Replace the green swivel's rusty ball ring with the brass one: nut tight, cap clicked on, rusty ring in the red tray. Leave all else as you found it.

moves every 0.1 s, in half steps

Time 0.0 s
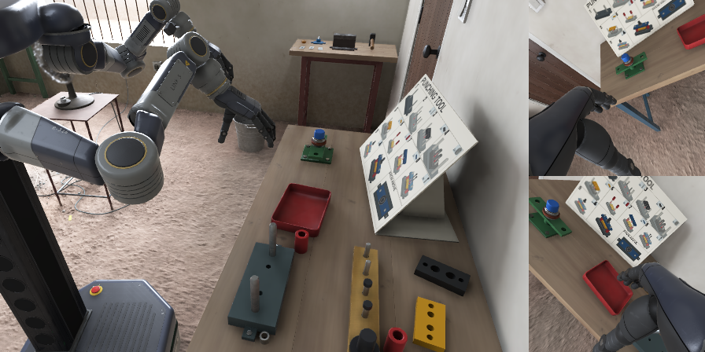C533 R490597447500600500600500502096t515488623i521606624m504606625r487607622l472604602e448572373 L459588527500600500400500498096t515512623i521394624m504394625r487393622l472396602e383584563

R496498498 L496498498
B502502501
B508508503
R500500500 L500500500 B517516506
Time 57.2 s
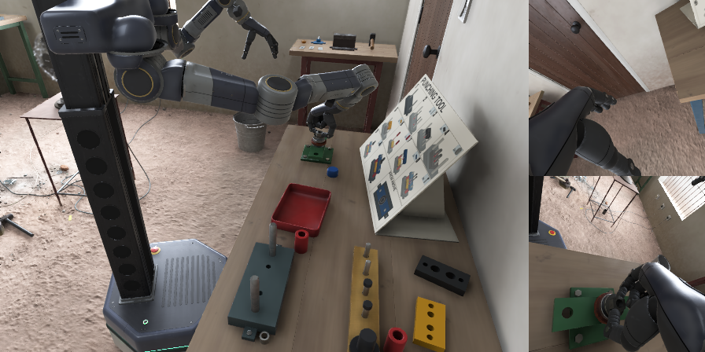C533 R546629512500600500430500572008t518530606i518563608m506544570r490540562l479539556e507573450 L496588599500600500401500484096t515512623i521394624m504394625r487393622l472396602e415584624

Rm500500497r500500497l501501498
Rm500500497r500500497l500501498
hold
Rt504516492i495484490m500500497r500501498l500500498
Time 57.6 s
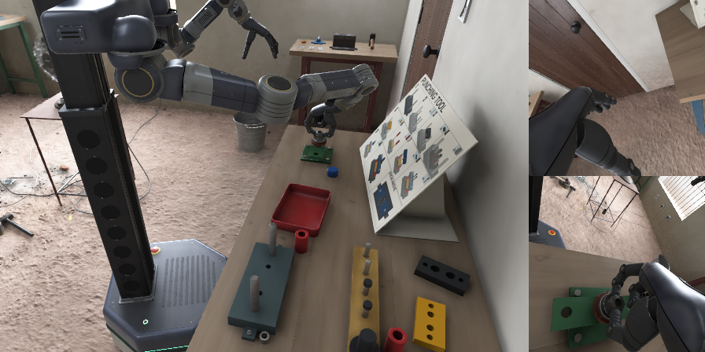C533 R546628512500600500430500572007t516531606i527561608m506544567r490540559l479540554e507573450 L496588599500600500401500484096t515512623i521394624m504394625r487393622l472396602e415584624

R496498495
R498496499
R500492500502506501500t503514492i503484491m500501498r499501498l500501499
R501486498502516501500t501513492i503485491
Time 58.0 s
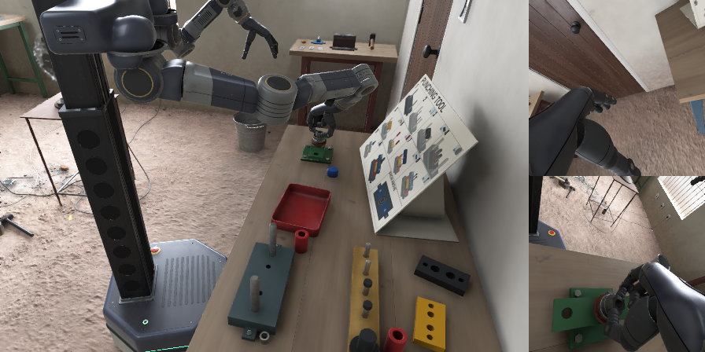C533 R546628512500600500432500573007t519531607i520562609m506544564r490541557l479540552e507573450 L496588599500600500401500484096t515512623i521394624m504394625r487393622l472396602e415584624

R497480496500522500500t501513493i500486491r500501499l500501499
R496474495501522498500t501512494r500502499l500501499
R499472497503518499500t501511494i502487492
Rt500510494i503487492
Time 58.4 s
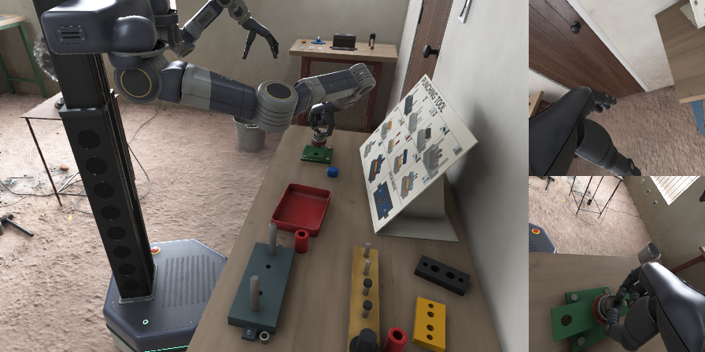C533 R546626512500600500443500583008t519531607i518562609m506545563r490543556l478542551e506574443 L496588599500600500401500484096t515512623i521394624m504394625r487393622l472396602e415584624

Ri502488493
Rt499504498i500496499
R498500499500500500500t498495503i498508505m500499508r500498507l501498506
hold
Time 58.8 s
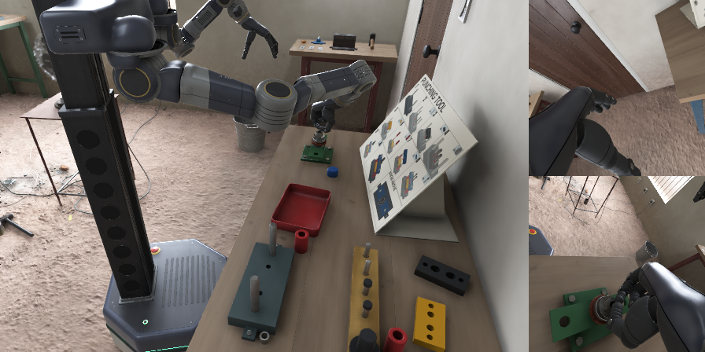C533 R546624512500600500444500583000t518539603i519553605m506544565r490542557l478541552e506574443 L496588599500600500401500484096t515512623i521394624m504394625r487393622l472396602e415584624

Rt499495503
R497498496500520500500t500490502i499509501r500500502e497500476
R497500496500558500500t500490502i499510500m500500502r500500502l500500502
R498500495500584500500t500491502m500500502r500500502e480512410
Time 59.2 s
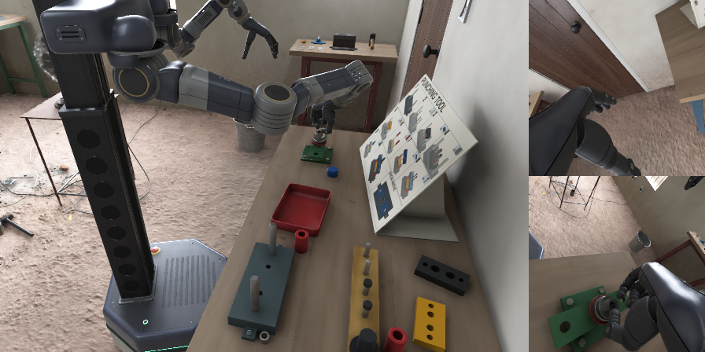C533 R547624512500600499455501589009t518530606i518564608m506543571r490541563l479540557e505575436 L496588599500600500401500484096t515512623i521394624m504394625r487393622l472396602e415584624

R498498495501592498500t499496500m500500503r500500502l500500502
R497498496501588498500
R496498498502582501500r500499501l500499501e485482451
R496498498502578501500r500499501
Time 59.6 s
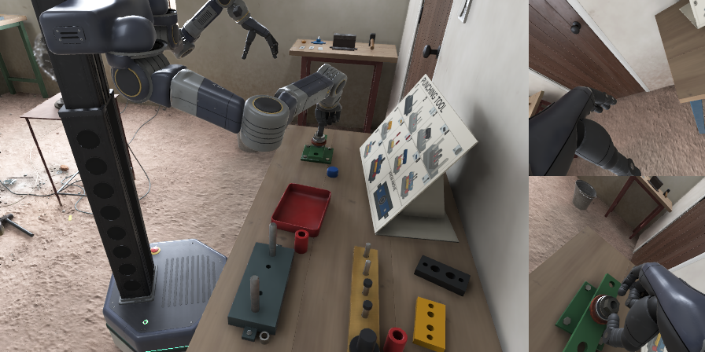C533 R546625511500600499527501596017t517524607i517569608m506543574r490541565l478540559e501573420 L496588598500600500401500484096t515512623i521394624m504394625r487393622l472396602e415584624

R496500498502574501500e496480482
R496500498502574501500e497514501
R496500498500578500500e497550519
R497498496500586500500e504548536
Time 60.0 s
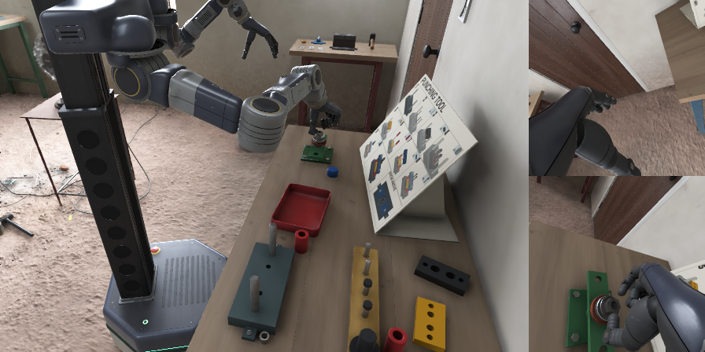C533 R546625511500600500575500566017t517524607i517569608m506543574r490540566l478539560e500576419 L496588598500600500401500484096t515512623i521394624m504394625r487393622l472396602e415584624

R499498497500592500500
R498500499498594499500
R496504498498574499500
R497508496498540499500e509502534
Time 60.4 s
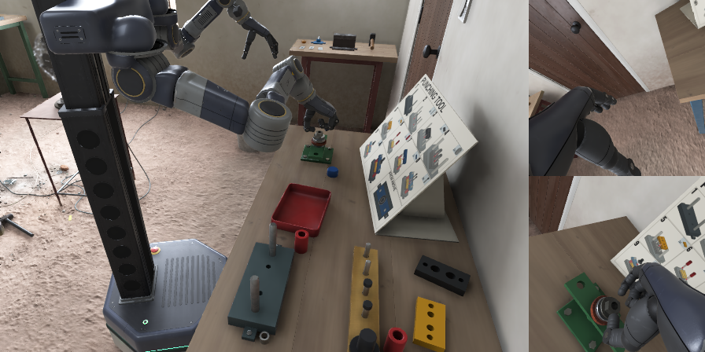C533 R546625511500600500600500509017t517524607i517569608m506543574r490540566l478539560e503580431 L496588599500600500401500484096t515512623i521394624m504394625r487393622l472396602e416584624

R498512495500518500500e504500518
R497514496500512500500t500501500i500499500
R499512497t501505500i500495500
R498508499
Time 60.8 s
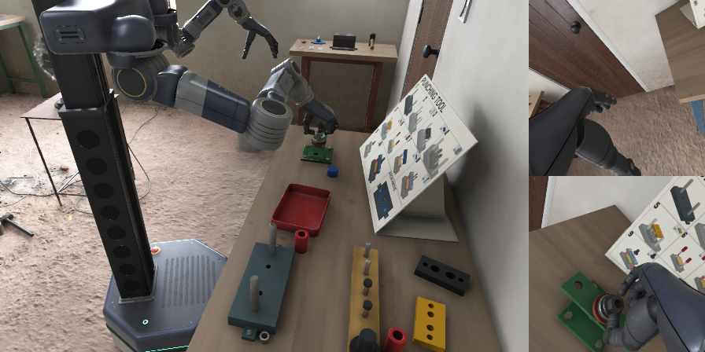C533 R546628511501600500600499498015t517526607i517568608m506543574r490540566l478539560e503581433 L496588598500600500401500484096t515512623i521394624m504394625r487393622l472396602e415584624

R498502499500502500500i501495500
Rt500502500i500495500
R499498497500496500500i501495500
R499500497500490500500t500500499i501497499
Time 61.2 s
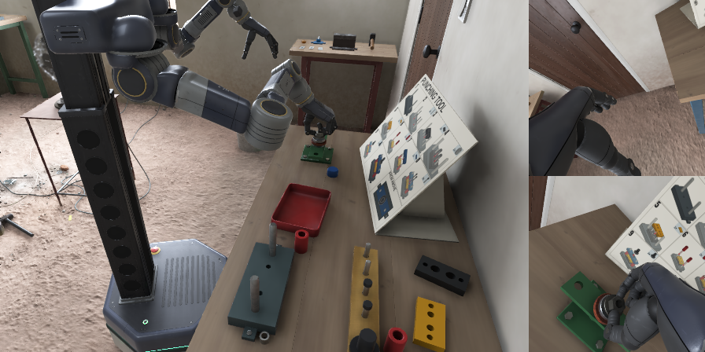C533 R546628511501600500600499499009t517529607i518563608m506543574r490540566l478539560e503581433 L496588599500600500401500484096t515512623i521394624m504394625r487393622l472396602e415584624

R499500497500462500500t501507496i502492495m500500497r500500498l501501498
R498500499499422502500t501513493i502488492r500500497e485490438
R498498499500406500500t501513494i502487493m500500497r500500497l501501497e484478432
R498498499500412500500t501515493i503484492m500500497r500500497e487476448
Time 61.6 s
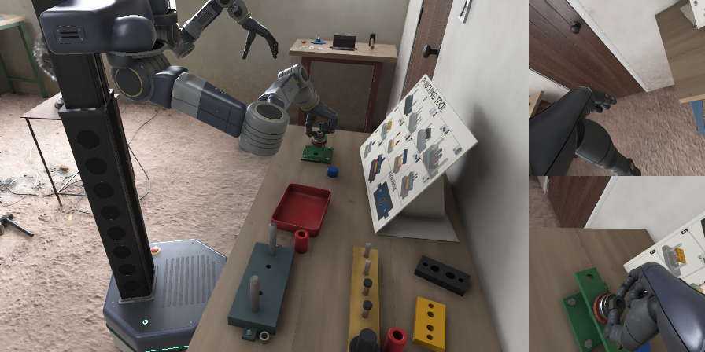C533 R546628511500600499589500546008t518530606i518563607m506543571r490540563l479540557e500579423 L496588598500600500401500484096t515512623i521394624m504394625r487393622l472396602e415584624

R498498499500418500500m500500497r500500497l500500498
R498498499502422501500m500500497r500500497l500500498
R498498499502424501500m500500497r500500497l500500498
R498498499503426499500
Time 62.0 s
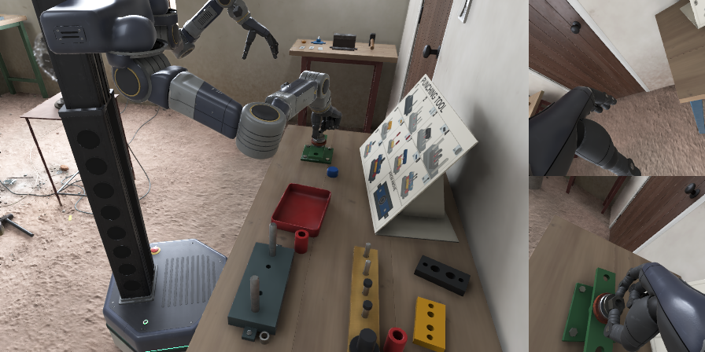C533 R546628511500600499548501588008t518530606i519563608m506544567r490540560l479540554e499578419 L496588599500600500401500484096t515512623i521394624m504394625r487393622l472396602e415584624

R497496501503440499500t501514493m500500497r500501497l500501498
R498494499500454500500e508502523
R496494498500460500500
R496494498500462500500m500501498r499501499l500501498
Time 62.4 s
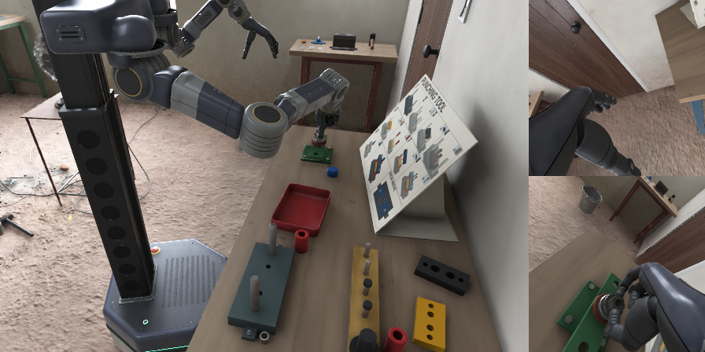C533 R546627512500600500511500599008t518530607i519562608m506544564r490541557l478541552e500579423 L496588599500600500401500484096t515512623i521394624m504394625r487393622l472396602e415584624

R498494499500464500500
R498492499500464500500
R496490498501462498500t502514493m500501500r500502499
R498488499501464498500
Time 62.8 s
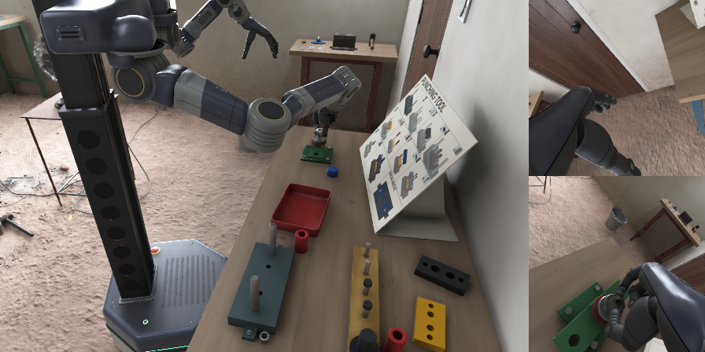C533 R546626512500600500482500598008t518530607i519562608m506545563r490542556l478542551e502579430 L496588599500600500401500484096t515512623i521394624m504394625r487393622l472396602e415584624

R498486499500476500500e513484527
R498486499498486499500e508484515
R499490497e506490510
hold
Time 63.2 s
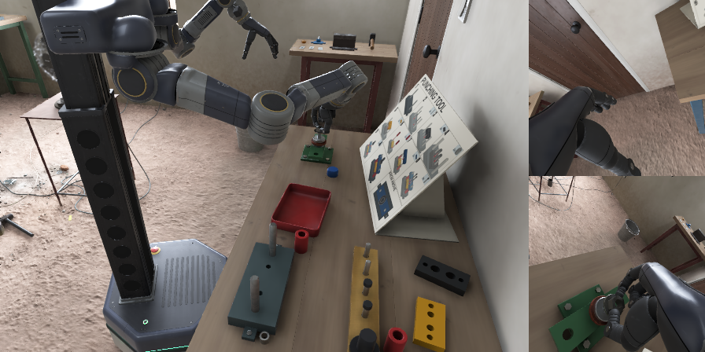C533 R546624512500600500470500595009t518530607i519562608m506545563r490543556l478542551e504577433 L496588599500600500401500484096t515512623i521394624m504394625r487393622l472396602e415584624

hold
R496500498
hold
R496498495500502500500
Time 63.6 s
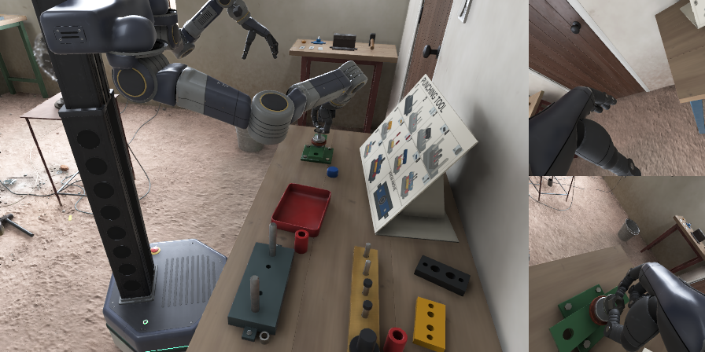C533 R546624512500600500470500595009t518530607i519562608m506545563r490543556l478542551e504577433 L496588599500600500401500484096t515512623i521394624m504394625r487393622l472396602e415584624

R482492486500514500500
R466488475500526500500
R453488466502532501500
R445492459502532501500e464510422
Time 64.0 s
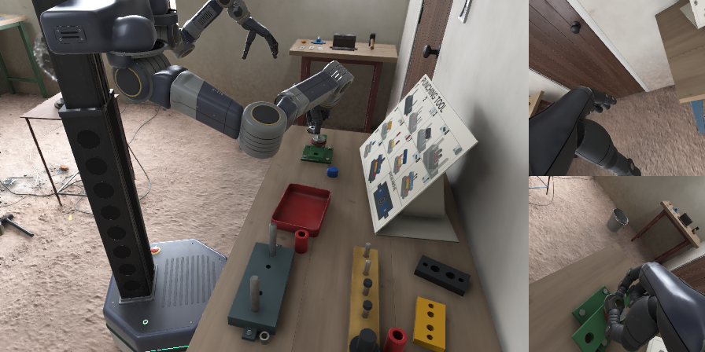C533 R538622506500600500489500599009t518530607i519562608m506545563r490543556l478542551e500579421 L496588599500600500401500484096t515512623i521394624m504394625r487393622l472396602e415584624

R441498457500532500500e460504422
R440504459500532500500e456504429
R443516463499532502500
R448528466499532502500
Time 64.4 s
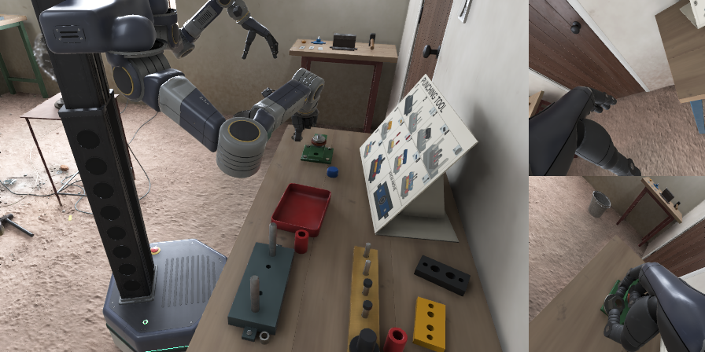C533 R526624498500600500514500599008t518530607i519562608m506545563r490543556l478542551e490580405 L496588598500600500401500484096t515512623i521394624m504394625r487393622l472396602e415584624

R457542470500532500500
R468554476500532500500
R476560485502532501500e466530479
R484560492500532500500
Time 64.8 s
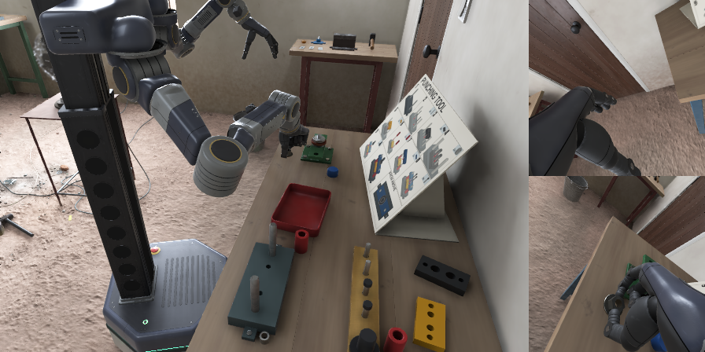C533 R520637494500600500538500593008t518530607i519562608m506545563r490543556l478542551e480586398 L496588598500600500401500484096t515512623i521394624m504394625r487393622l472396602e416584624

R492552494500532500500t502513493i501485491
R497540496500530500500
R498530499500518500500
R498524499t501511495i503489494
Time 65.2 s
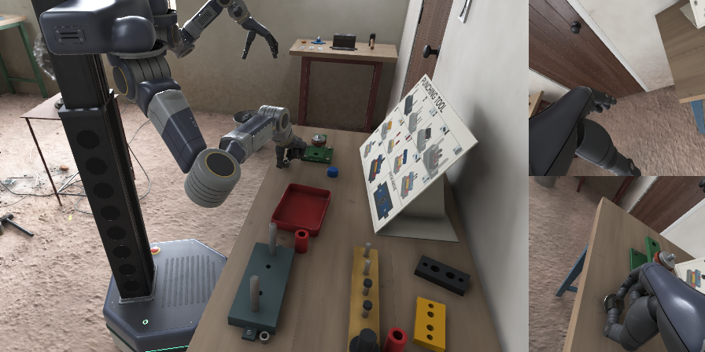C533 R519645493500600500553500585009t520530607i518562608m506545563r490543556l478542551e476593398 L496588598500600500401500484096t515512623i521394624m504394625r487393622l472396602e416584624

Rt500504498i501496498
R498498499t500499500i500501500
Rt499497500i499502500
R498498499t499496501i499503500
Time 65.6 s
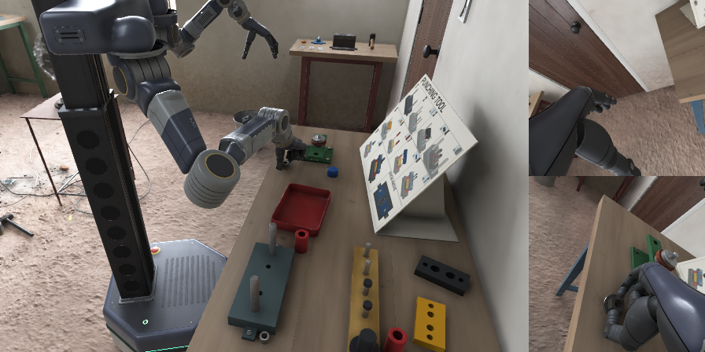C533 R519646493500600500553500585011t519529607i518564608m506545563r490543556l478542551e475594399 L496588598500600500401500484096t515512623i521394624m504394625r487393622l472396602e416584624

Rt499495501i499504500
Rt499497500i499505500m500499505r500498504l500498504
Rm500498507r500499503l500499503
R498496499t499500499m500498508r500498506l501498506
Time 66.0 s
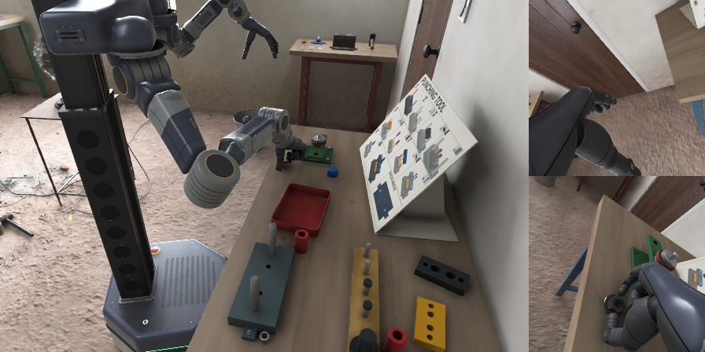C533 R519646493500600500553500585017t518524607i517569608m506544569r490542559l478540554e475594399 L496588598500600500401500484096t515512623i521394624m504394625r487393622l472396602e416584624

R498480499i500500499m500500506r500499504l501500503
R498462499500502500500t499497499i500503499r500500504l500500503
R502444501500510500500t498492500i499508499m500500502r500500502l500500502e516476500
R506432506500516500500r500500502e524472506
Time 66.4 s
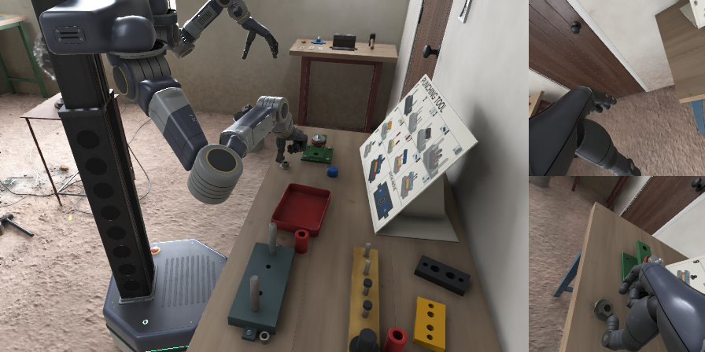C533 R520636494500600500557500582025t516519607i516575607m506543574r490541564l478540558e477591398 L496588598500600500401500484096t515512623i521394624m504394625r487393622l472396602e416584624

R521426516500518500500m500500501r500500502e540470519
R538430527500520500500i500501500r500500502l501500501e553466533
R555448538500520500500r500499501
R567470549500518500500r500499501
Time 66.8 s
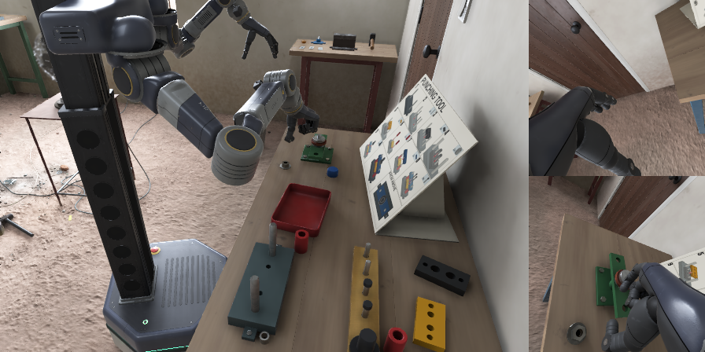C533 R528624499500600500567500574029t516517607i516577607m506544574r490541566l479540559e488584405 L496588598500600500401500484096t515512623i521394624m504394625r487393622l472396602e416584624

R572490552500518500500l500499501
R571504549501520498500
R558516540501520498500e531498557
R540526528499518497500e520500543
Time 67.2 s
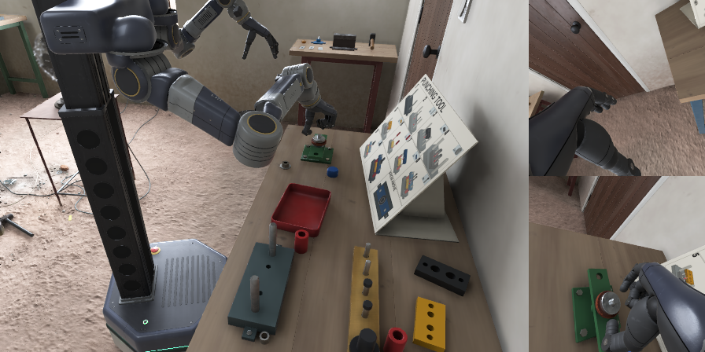C533 R544625511499600500579501562029t516517607i516577607m506544574r490540566l479539560e497583419 L496588599500600500401500484096t515512623i521394624m504394625r487393622l472396602e416584624

R520532513499512497500
R504532502t500503500i500497501
R499524497t500502500i500498500
R497514496t501506499i501494499m500500498r500501498l500501498
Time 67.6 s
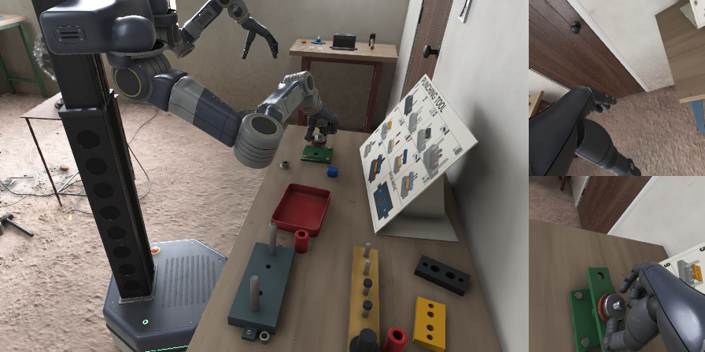C533 R546631512500600500581500559026t516519607i516575607m506544574r490540566l479539560e498585422 L496588599500600500401500484096t515512623i521394624m504394625r487393622l472396602e415584624

R497510496t500501500i500498500m499500500r500501500l500501500
R499508497t501505499i501495499m500500499r500500499l500500499
R498508499t501499500i500502501m500500501r500499501l501500501
R498508499
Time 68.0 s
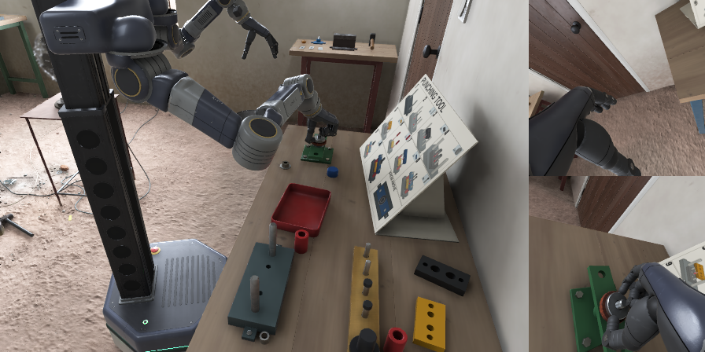C533 R546633512501600500581500559022t517521606i517573607m506544573r490540566l479539559e497586422 L496588599500600500401500484096t515512623i521394624m504394625r487393622l472396602e416584624

Ri499503501m500500502r500500501
Rt500499500
Rt500504500i500496500
Rt500505500i501495500
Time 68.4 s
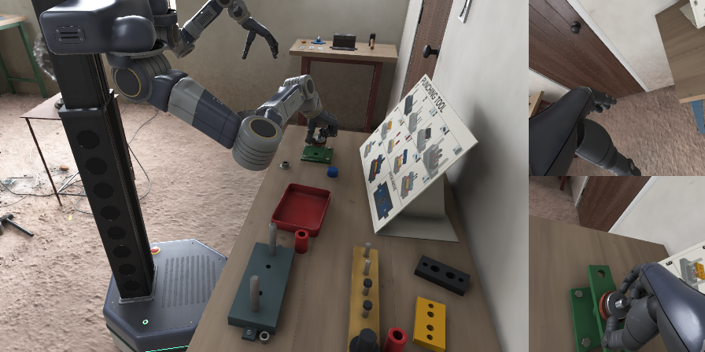C533 R546633512501600500581500559022t517521606i516573608m506544573r490540566l479539560e497586422 L496588598500600500401500484096t515512623i521394624m504394625r487393622l472396602e416584624

Rt499499500i500497500
Rt500501499i501496498m500500501r500500499l500500499
Rt500506498i501493497m500500498r500500497l500500497
Rt501504499i501496498m500500497
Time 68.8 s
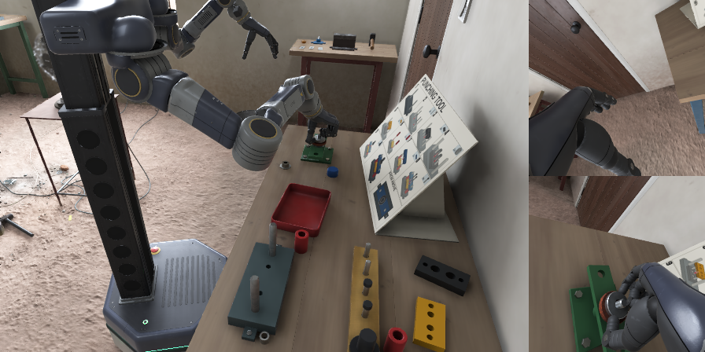C533 R546633512500600500581500559021t516522606i517571607m506544572r490540564l479540558e497587422 L496588598500600500401500484096t515512623i521394624m504394625r487393622l472396602e416584624

Rt500504500i500497500m500500497r500500497l500500498
Rt500505500i500496500m500500497r500501498l500500498
Rt501506499i501495499r500501498
Rt501506499i501494499m500500498r500501498l500501498
Rt501507498i501493498
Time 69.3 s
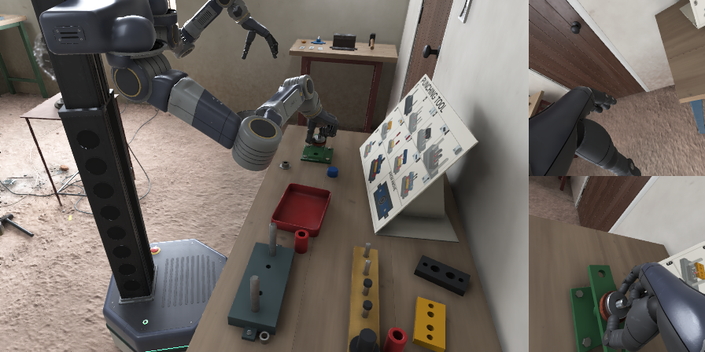C533 R546633512501600500581500559020t516522606i517571607m506544568r490541561l479540555e497587422 L496588598500600500401500484096t515512623i521394624m504394625r487393622l472396602e416584624

R496502500
R496498500t501508498i501492498m500500498r500501498l500500499
R496490500
R496482500t501510497i501490497m500500498l500500499
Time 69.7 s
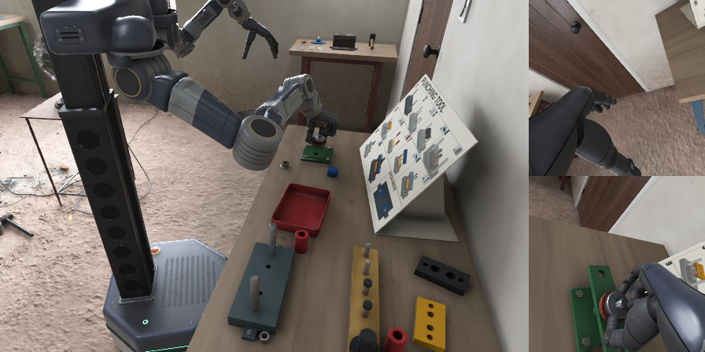C533 R546633512500600500581500559020t516523606i517571608m506544567r490542559l478540554e497586422 L496588598500600500401500484096t515512623i521394624m504394625r487393622l472396602e416584624

R496474500t502509497m500500498r499501498l500501498
R497472501t502506498i501494498m500501498r499501498
R497472501t501507498i501493498m500501498r500501498l500501498e507482499
R497472501t501508498i501491497e507480499
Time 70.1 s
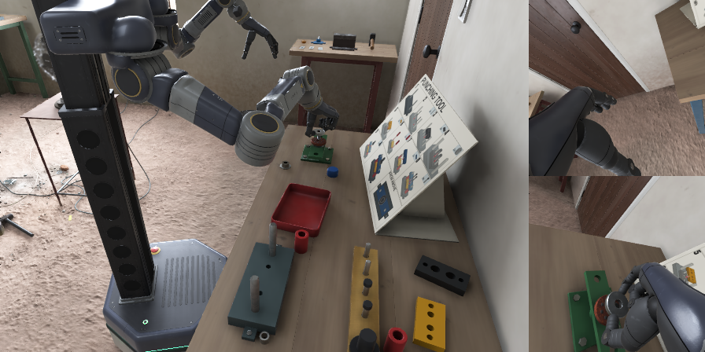C533 R545627512500600500581500559020t517523606i517571608m506545564r490543557l478542552e498584422 L496588599500600500401500484096t515512623i521394624m504394625r487393622l472396602e415584624

R499472497t500507498i501493498m500500499r500500499
R499482497t500506498i501494498m500500499
Rt500507498i501493498
R499498497t500508498i501491497
Rt501510497i502490496
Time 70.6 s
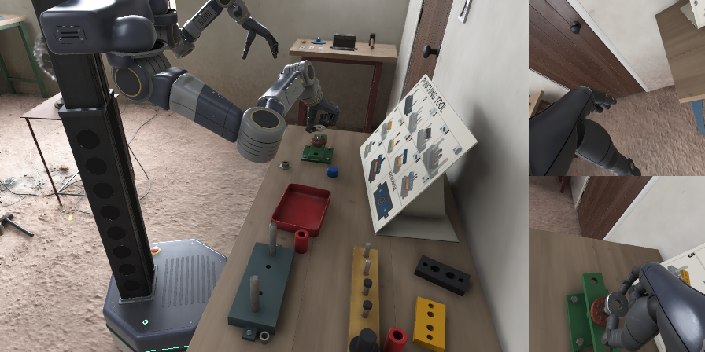C533 R545624512500600500581500559020t517523606i517571608m506545563r490543556l478542551e499581422 L496588599500600500401500484096t515512623i521394624m504394625r487393622l472396602e415584624

R500498491t501512497i502488496
R508494464t501513496i502487495
R517492434
R522494412e468500440
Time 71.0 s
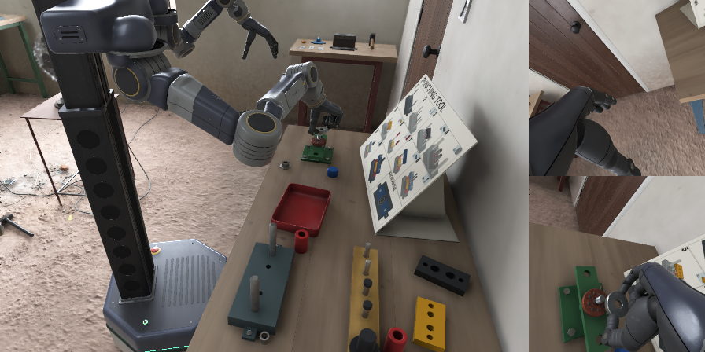C533 R548623505500600500581500559020t517523606i517570608m506545563r490543556l478542551e496582416 L496588599500600500401500484096t515512623i521394624m504394625r487393622l472396602e415584624

R524504404e462502439
R524524408e459514449
R520546420e462524461
R511558449t501511496i502489496e470530480
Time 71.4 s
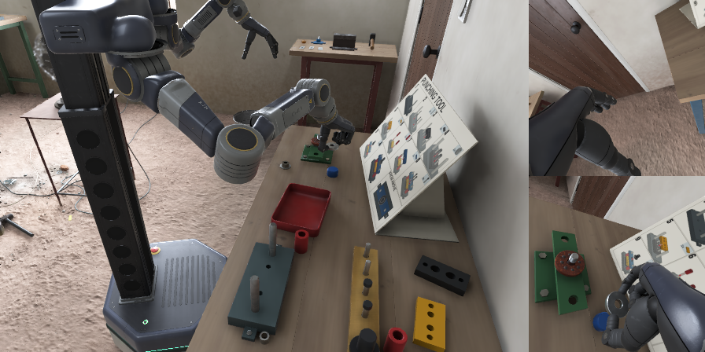C533 R553628485500600500581500559020t517523606i517570608m506545563r490543556l478542551e487585405 L496588598500600500401500484096t515512623i521394624m504394625r487393622l472396602e415584624

R506558476t500507498i501493498r500501499e483530498
R502536492t500506498i501494498e492518502
Re497506501
hold
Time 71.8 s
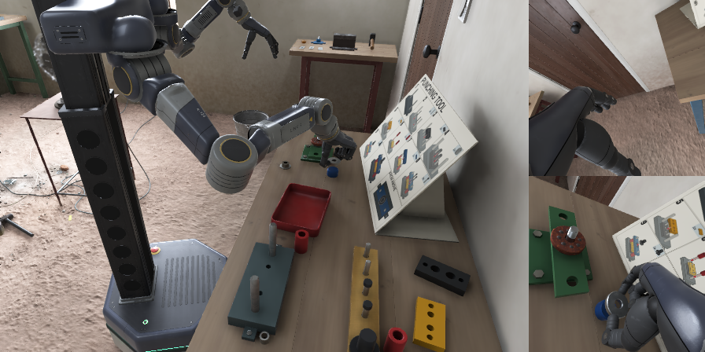C533 R554636482500600500581500559020t517523606i517571608m506545563r490544556l478542551e485589404 L496588598500600500401500484096t515512623i521394624m504394625r487393622l472396602e415584624

hold
hold
R499512497
R499522497
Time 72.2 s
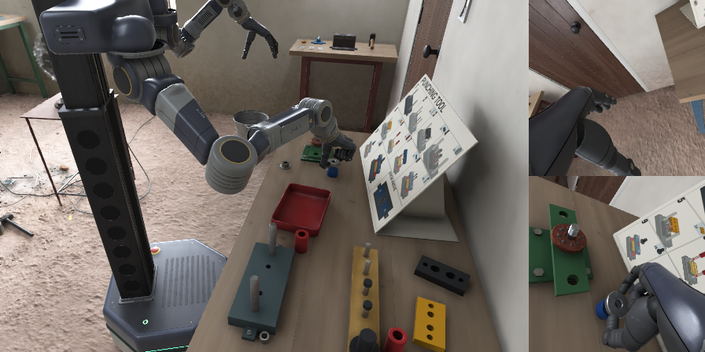C533 R554638482500600500581500559020t517523606i517571608m506545563r490544556l478542551e484589404 L496588598500600500401500484096t515512623i521394624m504394625r487393622l472396602e415584624

R499522497
R499516497
R498512499
R498508499t500504499i501495498
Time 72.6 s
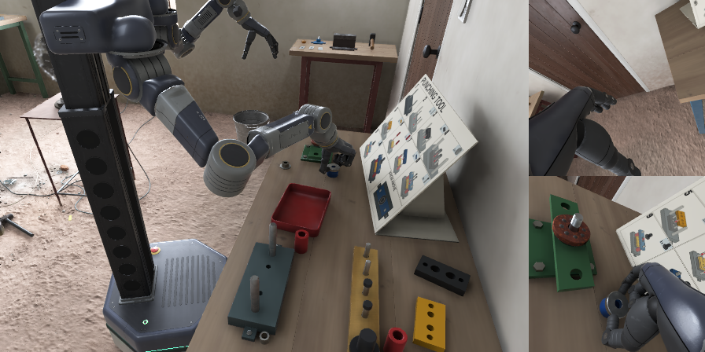C533 R554642482500600500581500559020t517523606i517571608m506545563r490544556l478542551e483592405 L496588598500600500401500484096t515512623i521394624m504394625r487393622l472396602e415584624

R498502499t500501500i500498500
R498498499t500499500i500501500
Rt500498500i500502500
Rt500496500i500503500
Rt498496500i499504500
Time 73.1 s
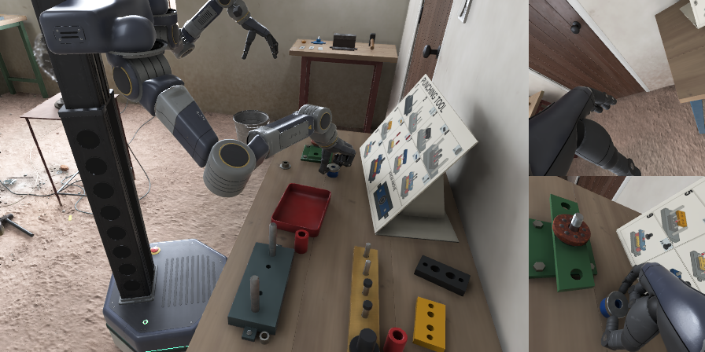C533 R554642482500600500581500559024t517520606i517574608m506545563r490544556l478542551e483592405 L496588598500600500401500484096t515512623i521394624m504394625r487393622l472396602e415584624

Rt499496500i499504500m500499505r500498503l501498502
R496496498502500501500m500500506r500496504l500499503
R498482499505500503500m500500506r500499504l501498506
R498466499506500506500t499496503i499503503m500500506r500499503l500499504e506482494
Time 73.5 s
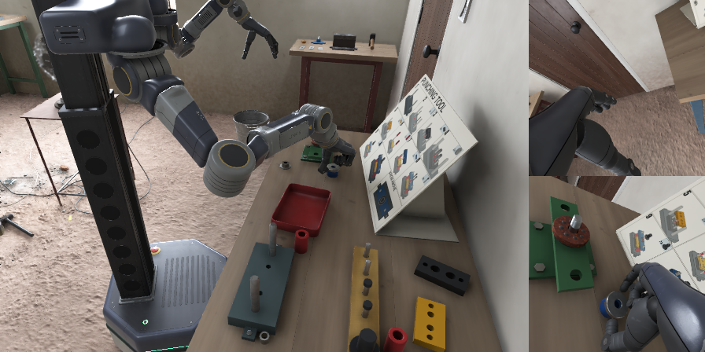C533 R554640482499600502581500559029t516517607i516577608m506545569r490541560l478540554e483591404 L496588598500600500401500484096t515512623i521394624m504394625r487393622l472396602e415584624

R497450501508500506500t499496504i499504504m500499505l500500502e510474494
R497436510509500505500r500500502l500500502
R489434528508500506500i500501501r500500502
R484438548508500506500m500500501r500500502
